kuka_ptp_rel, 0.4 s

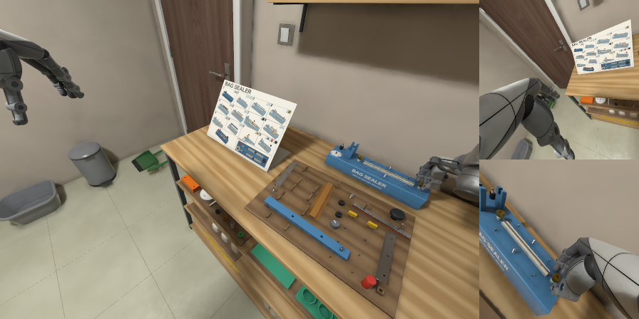R joints 50 94 -74 103 49 -42 75, 619 -606 84, 3 -2 -100, 90 -44 4, 23, tips 15 31 134, 26 70 135, 7 70 135, -11 44 71. L joints 63 111 -28 131 102 -76 48, 473 399 414, 0 0 -100, -100 0 0, 104, tips 9 10 133, 25 -112 135, 6 -113 135, -11 -113 131. Torso joints 661. Base. Camera 139 5 569, 76 5 -65, 6 -100 0

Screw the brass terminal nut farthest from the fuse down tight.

R: PTP_REL {A1 -0.33, A2 0.08, A3 0.03, A4 0.02, A5 -0.61, A6 0.45, A7 0.53}
R: GRIP(19.6)
R: SET_thumb({thumb_x 0.6, thumb_y 2.5, thumb_z -0.1})
R: SET_index({index_x 0.0, index_y -2.6, index_z 0.0})
R: SET_middle({middle_x 0.0, middle_y -3.5, middle_z -0.1})
L: PTP_REL {A1 0.00, A2 -0.10, A3 0.01, A4 -0.04, A5 -0.05, A6 -0.07, A7 0.01}
